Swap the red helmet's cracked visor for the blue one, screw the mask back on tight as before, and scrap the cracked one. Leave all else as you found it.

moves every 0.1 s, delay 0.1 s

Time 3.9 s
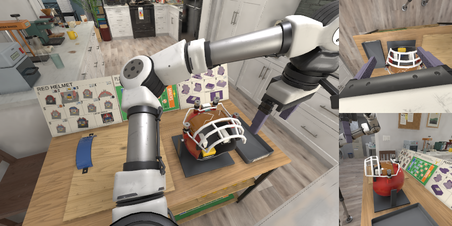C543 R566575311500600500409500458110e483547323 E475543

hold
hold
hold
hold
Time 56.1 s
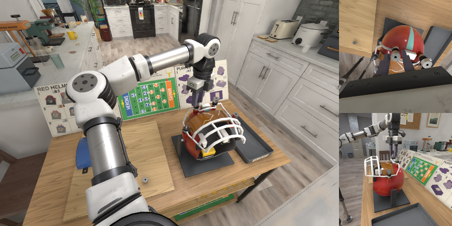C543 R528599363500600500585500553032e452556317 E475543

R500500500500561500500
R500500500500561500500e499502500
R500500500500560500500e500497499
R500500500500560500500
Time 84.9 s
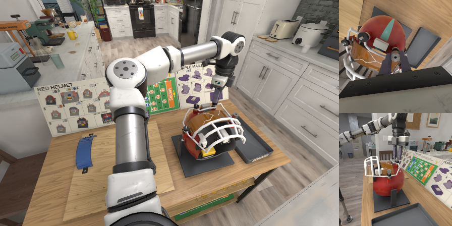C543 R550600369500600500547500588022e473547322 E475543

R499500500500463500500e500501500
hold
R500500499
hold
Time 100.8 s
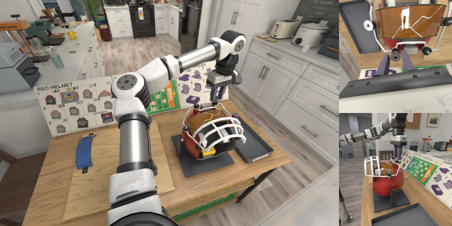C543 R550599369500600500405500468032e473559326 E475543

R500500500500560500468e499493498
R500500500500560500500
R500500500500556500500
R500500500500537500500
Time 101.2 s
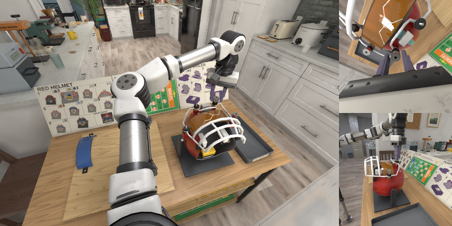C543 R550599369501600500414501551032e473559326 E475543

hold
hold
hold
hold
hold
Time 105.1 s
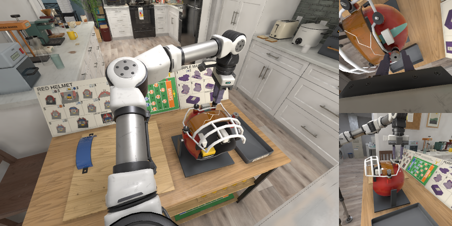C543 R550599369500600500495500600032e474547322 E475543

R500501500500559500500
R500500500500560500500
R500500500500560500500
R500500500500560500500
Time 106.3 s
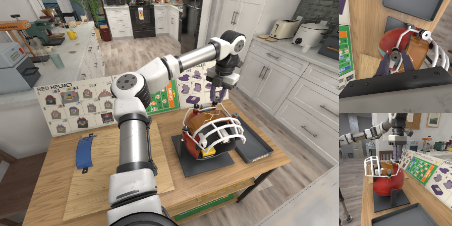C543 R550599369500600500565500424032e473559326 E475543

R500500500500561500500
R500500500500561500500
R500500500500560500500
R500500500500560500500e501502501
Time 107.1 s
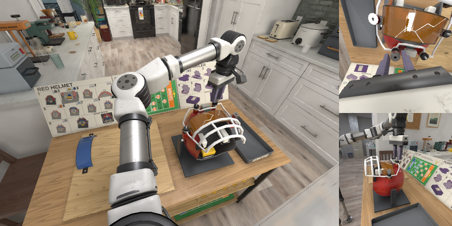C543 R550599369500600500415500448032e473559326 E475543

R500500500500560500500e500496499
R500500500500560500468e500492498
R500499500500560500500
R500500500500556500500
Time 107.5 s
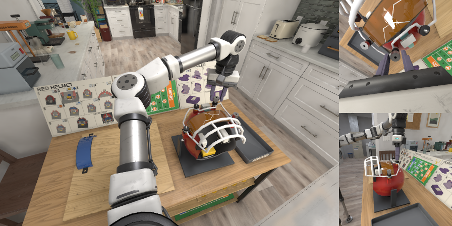C543 R550599369500600500405500531032e473558326 E475543

R500500500500536500500
R500500500500515500500
hold
hold
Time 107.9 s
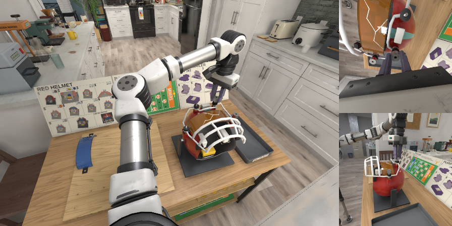C543 R550599369500600500435500576022e473560326 E475543

hold
hold
R500500500500476500500
R500500500500452500500
R500500500500440500500
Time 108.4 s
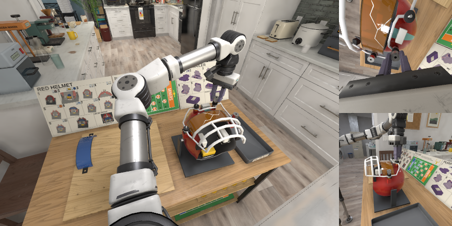C543 R550599369500600500420500560022e473559326 E475543

R500500500500440500500
R500500500500440500500
R500500500500440500500
R500500500500439500500
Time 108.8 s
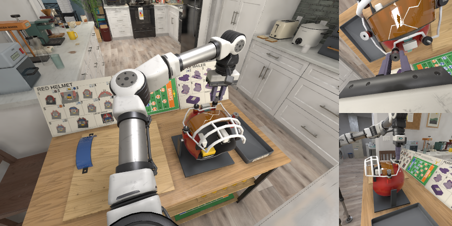C543 R550599369500600500402500478022e473556325 E475543

R500500500500439500500
R500500500500440500500
R500500500500440500500
R500500500500440500500
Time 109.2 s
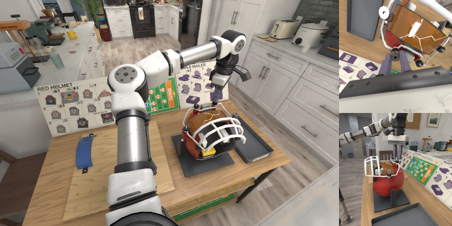C543 R550599369500600500453500412022e473552324 E475543

R500500500500439500500
R500500500500439500500
R500500500500440500500e500497499
R500500500500440500500
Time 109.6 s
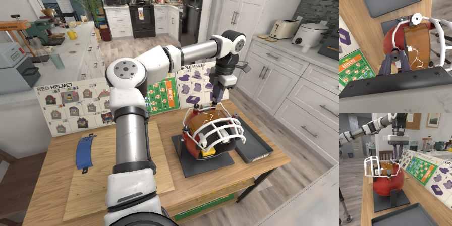C543 R550599369500600500537500407022e473548322 E475543

R500500500500440500500e500502501
R500500500500439500500e500503501
R500500500500439500500
R500500500500440500500e500500500
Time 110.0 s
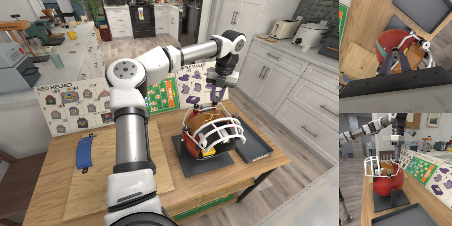C543 R550599369500600500598500479022e473547322 E475543

R500499500500440500500e500502501
R500499500500440500500
R500499500500439500500e500500500
R500498500500439500500
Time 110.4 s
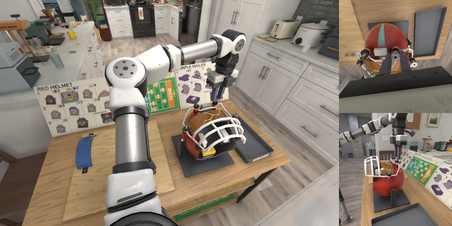C543 R550598369500600500586500551022e473547322 E475543

R500499500500440500500e501496499
R500498500500440500500
R501499500500444500500
R500499500500464500500
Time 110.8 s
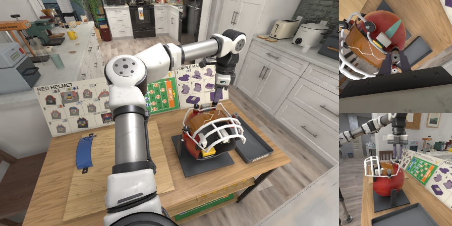C543 R550598369500600500517500599022e473546321 E475543

R500500500500486500500
R500499500500497500500
hold
R500500500
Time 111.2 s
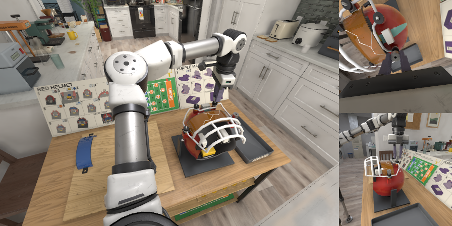C543 R550598369500600500495500600022e474544320 E475543

R500499500
R500490500
R497479499500501500500e499500500
R485475492500507500500e485502497
R470478484500513500500e469499491
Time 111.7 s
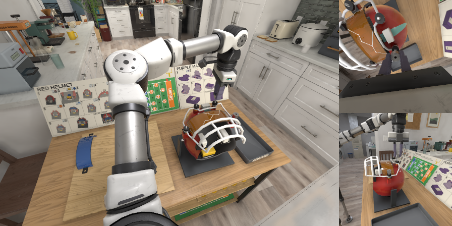C543 R549592369500600500496500600022e472543320 E475543

R455487476500519500500
R446496470499522500500
R443503468499524500500
R443504467499525501500
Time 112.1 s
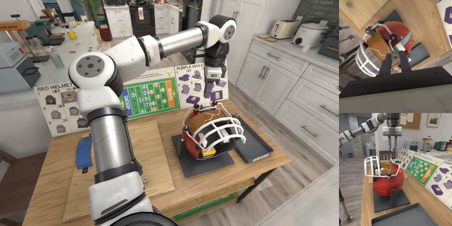C543 R533588360500600501520499598022e456542314 E475543

R443506467499525501500e445515469
R442509467499525500500e447520467
R443514468499526500500e450517461
R445519468499526501500
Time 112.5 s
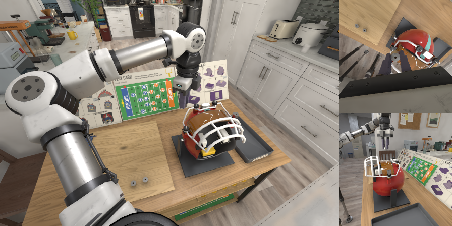C543 R509590347500600501552499585022e433548301 E475543

R448526468499526501500
R450532469499525500500
R453538470499524500500e466529453
R456541471499524501500
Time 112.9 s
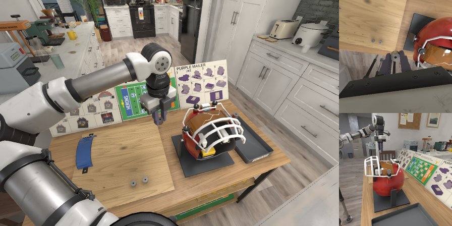C543 R488600334500600501580499560022e415558283 E475543

R458543471500524501500
R459545472500524500500
R459545472499523500500
R459545472499523500500
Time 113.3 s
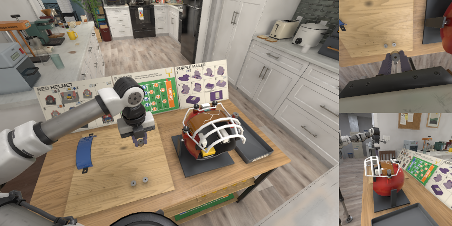C543 R470618322500600501595500530022e403572262 E475543

R459545473500523501500
R461547474500523501500
R466551477500520500500
R472555481499516500500e505528458
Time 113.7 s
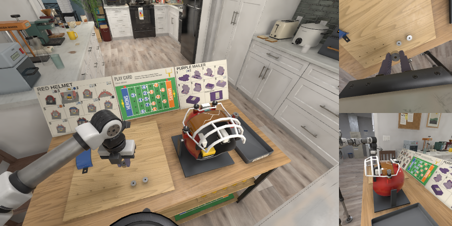C543 R453637311500600500600500497022e400586238 E475543

R482558488500510501500e506527473
R491558494500505501500e506526488
R498548498e504521495
R500535500e503516499
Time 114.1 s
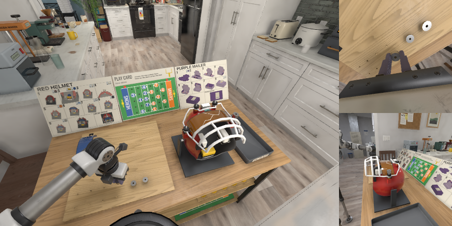C543 R445660305500600500598500481022e403597226 E475543

R500523500e502510500
R500515500e502507501
R500507500
R500502500
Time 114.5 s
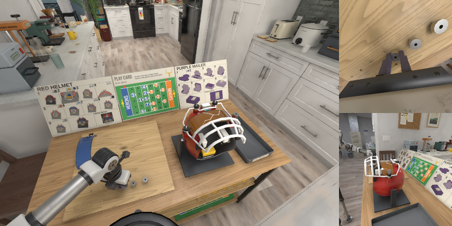C543 R445672305500600500598500481022e404602226 E475543

hold
hold
R500500500
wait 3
R500500500500500500514
hold
hold
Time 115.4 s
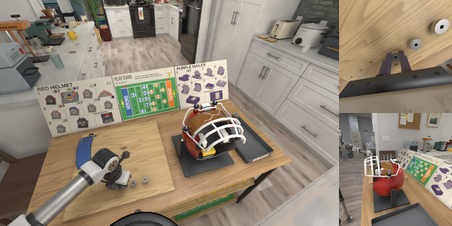C543 R445672305500600500598500481022e404602226 E475543

hold
hold
hold
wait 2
R500491500500505500500
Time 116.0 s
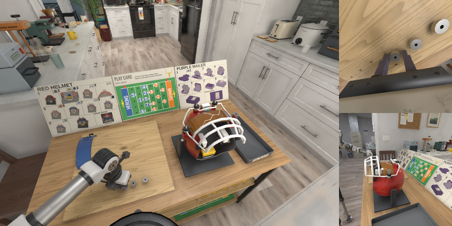C543 R445672305500600500598500481036e404602226 E475543

R500479500500510500500
R501462501500517500500
R503450503500524500500e494470505
R510443507500533500500e494467514
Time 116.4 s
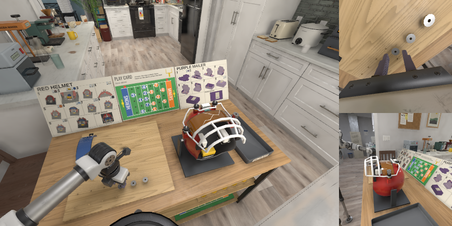C543 R445661306500600500593500464036e403596226 E475543

R519443513499541499500e494468527
R529447519499548499500e495470540
R535451524499552500500
R539454526500554500500
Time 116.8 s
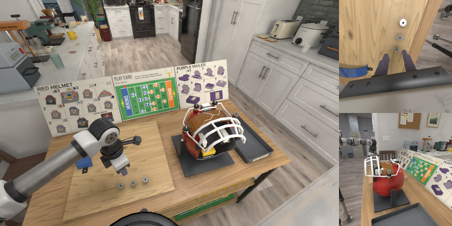C543 R454638311500600500556500417036e400583236 E475543

R540456527500554499500
R541457527499554499500e511486560
R541457528500554500500e516476558
R541457528500554500500e519468552
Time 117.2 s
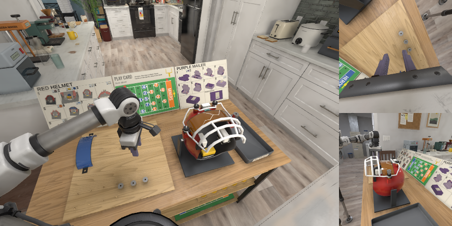C543 R470620322500600500482500402036e403574260 E475543

R541458527500554499500e524461546
R544460526500552499500e529465546
R547464526500550500500e532477549
R551470524500546500500
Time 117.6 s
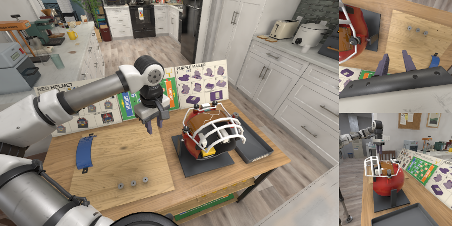C543 R488603333500600500419500441036e413560280 E475543

R554475523500543500500
R557481521500538500500
R559487518500534500500
R561493516500529499500
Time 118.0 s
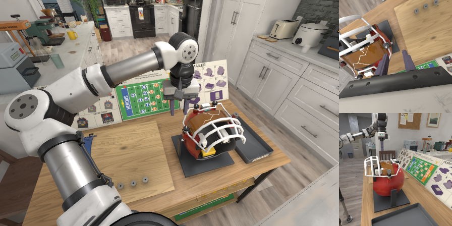C543 R510593342500600500400500496036e429556301 E475543

R561496515501526499500
R562497515501525500500
R562498515501525500500
R562498514500525500500
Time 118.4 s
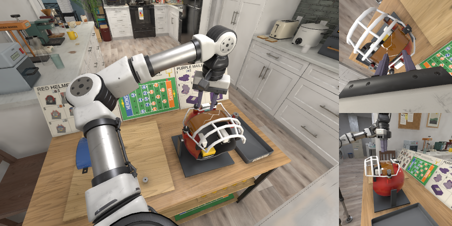C543 R539591349500600500408500539036e457555320 E475543

R562498514500524499500
R562499515501524499500
R559504514501523500500
R543522511501517500500
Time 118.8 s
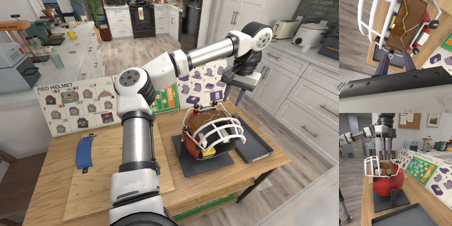C543 R562590354500600500424500565036e476555325 E475543

R525540507501510500500
R509543504501504499500
R503535502
R500525501
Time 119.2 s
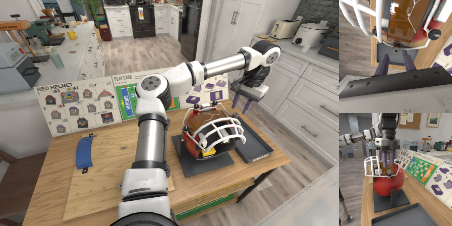C543 R571604356500600500434500575036e488561328 E475543

R500520500500500500500
R499511500
hold
hold
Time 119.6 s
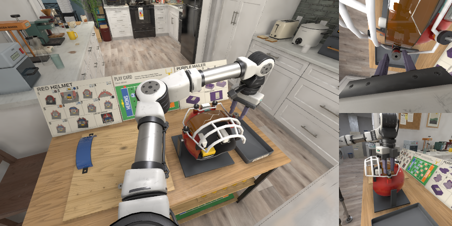C543 R571611356500600500434500575036e487566329 E475543

R500500500
R500500500500502500497
R499501501500512500500
R499500501500521500500
R499500501500516500465
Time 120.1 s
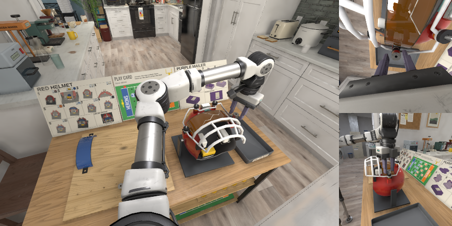C543 R571611356500600500439500579035e486566329 E475543

hold
R500500500500501500500
R500500500500496500500
R500500500500476500500
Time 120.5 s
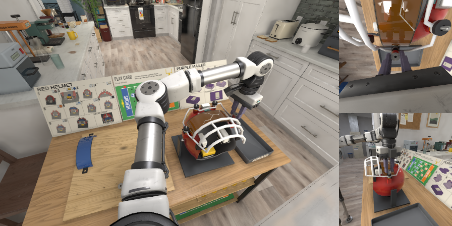C543 R571611357500600500451500587023e486566329 E475543

R500500500500454500500
R500500500500443500500
R500500500500440500500
R500500500500440500500
